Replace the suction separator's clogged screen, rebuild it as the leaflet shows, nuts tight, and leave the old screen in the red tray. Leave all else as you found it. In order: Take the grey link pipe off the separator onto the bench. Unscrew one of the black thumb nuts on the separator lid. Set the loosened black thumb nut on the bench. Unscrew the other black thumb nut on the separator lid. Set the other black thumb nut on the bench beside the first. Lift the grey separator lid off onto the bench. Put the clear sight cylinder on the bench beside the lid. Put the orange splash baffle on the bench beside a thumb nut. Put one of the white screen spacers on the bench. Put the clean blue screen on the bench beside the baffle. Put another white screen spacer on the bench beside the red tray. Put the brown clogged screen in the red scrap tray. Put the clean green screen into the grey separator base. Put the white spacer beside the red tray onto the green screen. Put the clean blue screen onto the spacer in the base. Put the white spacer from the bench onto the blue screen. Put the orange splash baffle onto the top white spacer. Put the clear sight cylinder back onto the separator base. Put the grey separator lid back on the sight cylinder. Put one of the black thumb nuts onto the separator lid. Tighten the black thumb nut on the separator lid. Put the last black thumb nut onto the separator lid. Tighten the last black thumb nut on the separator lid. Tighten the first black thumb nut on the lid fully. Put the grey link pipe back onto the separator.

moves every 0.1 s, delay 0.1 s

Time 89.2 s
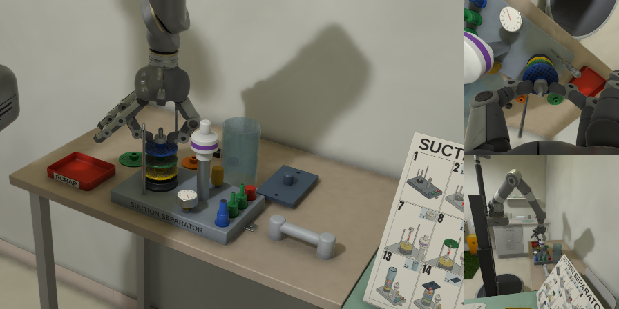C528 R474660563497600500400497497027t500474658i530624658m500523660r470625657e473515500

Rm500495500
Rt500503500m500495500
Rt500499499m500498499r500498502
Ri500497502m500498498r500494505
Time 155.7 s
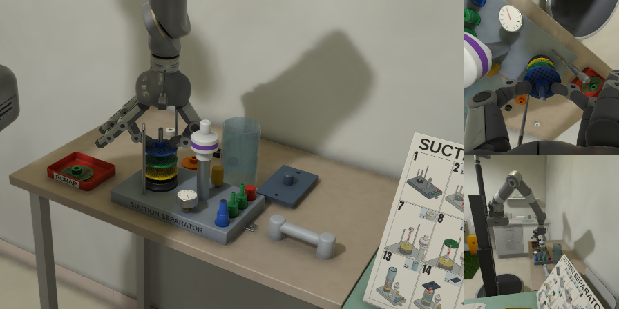C528 R474663563497600500400497497034t500470658i530623659m500528660r470625657e475518500

R500486500r500501499e498494491
R500473500
R500464501
R500461508
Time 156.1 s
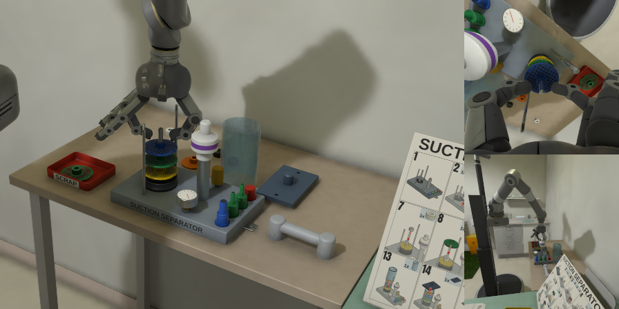C528 R474656563497600500400497497035t500470658i530623659m500528660r470623658e473514496

R500465517r500502498
R500475530
R500485541
R500498548
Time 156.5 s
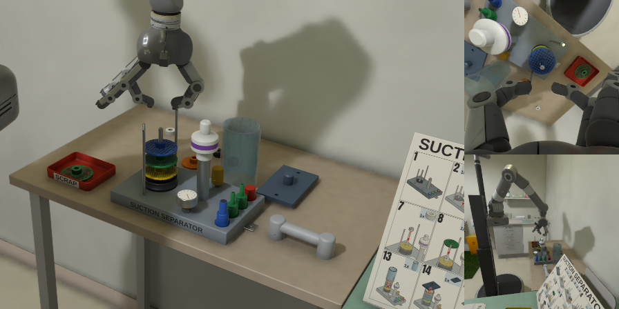C528 R474641570497600500400497497035t500470658i530623659m500528660r470623659e468508496

R500507551e509524536
R500514551
R500518551
R500522549
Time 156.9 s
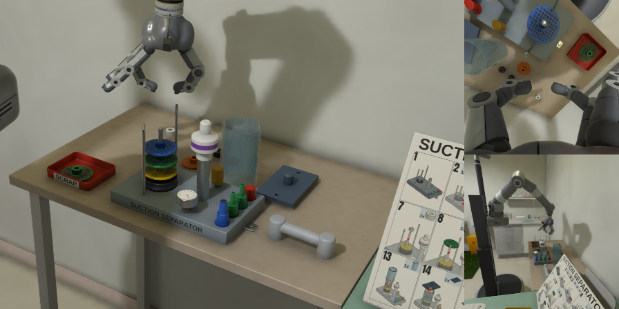C528 R474643592496600499400496497035t500470658i530623659m500528660r470623659e470518512

R500525548
R500527545
R500529544e497539535
R501533542
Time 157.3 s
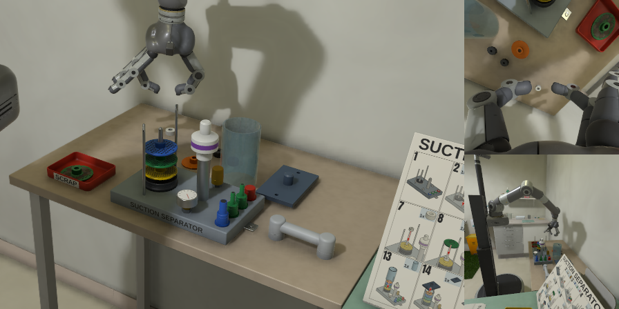C528 R473654614496600499400496497035t500470658i530623659m500528660r470623659e469532531

R501536540
R500538537
R500540533
R501538526
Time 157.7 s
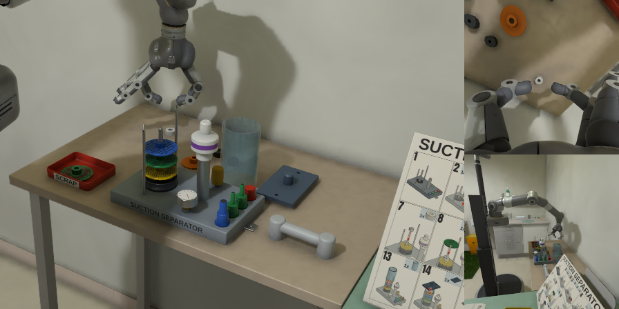C528 R472669631496600498400496497035t500470658i530623659m500528660r470623659e465552546

R501535518
R501528510
R501520505
R502512502
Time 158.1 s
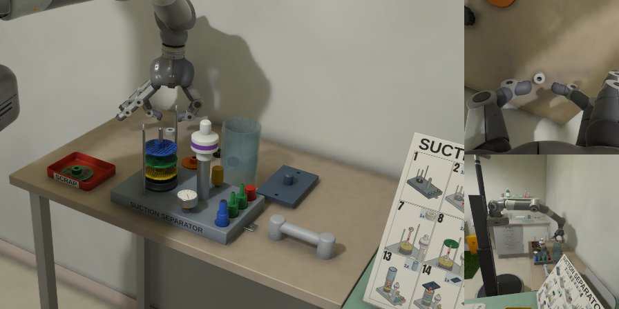C528 R472685640496600499400496497035t500470658i530623659m500528660r470623659e458569555

R501506500
R500502499501500500500
R501500500
hold
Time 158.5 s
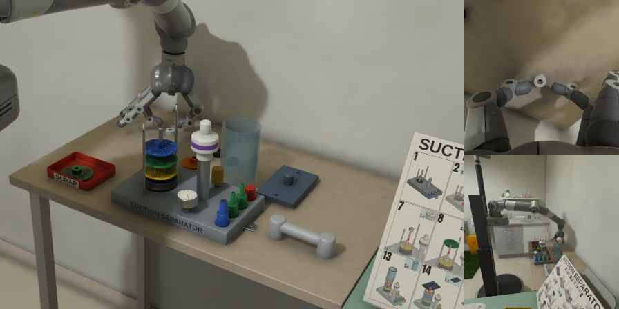C528 R472688640496600500400496497035t500470658i530623659m500528660r470623659e457571556

hold
R500504500
R500507499
R500510500
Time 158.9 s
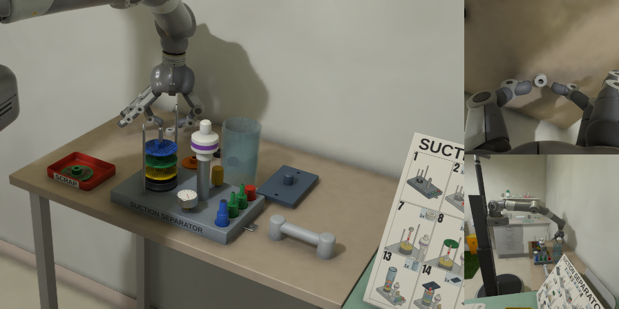C528 R472689640496600500400496497035t500470658i530623659m500528660r470623659e457572556

R501511500
R501510500
R501506500
R500502500
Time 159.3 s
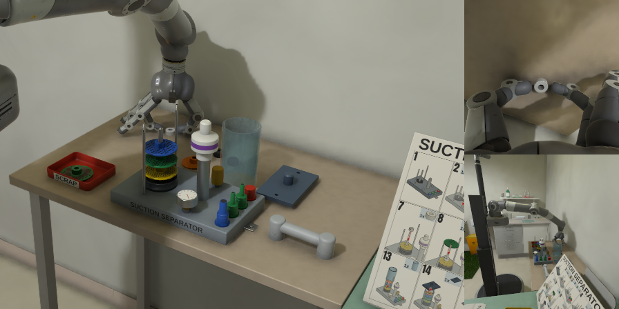C528 R472693640496600500400496497035t500470658i530623659m500528660r470623659e456576556

hold
R500501500
Rt500504500i500502498m500496500r500502498
Rt500504500m500495500
